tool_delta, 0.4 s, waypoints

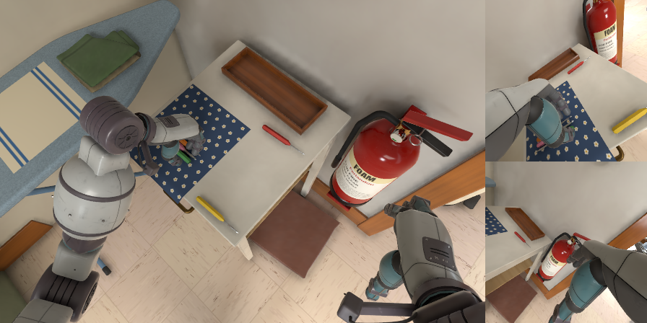R 205 530 50, 0 100 1, 41 -1 91, 119, tips 21 -14 152, 30 130 154, 6 130 154. L -191 697 305, -11 99 -10, -70 -15 -70, 30, tips 21 -33 153, 30 -83 155, 5 -83 155. Base. Camera 782, -6 93 37, 100 6 0

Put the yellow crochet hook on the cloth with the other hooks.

R500500500t500500500i500500500m500500500 L628552503520501493501t500500500i500500500m500500500 B500500500
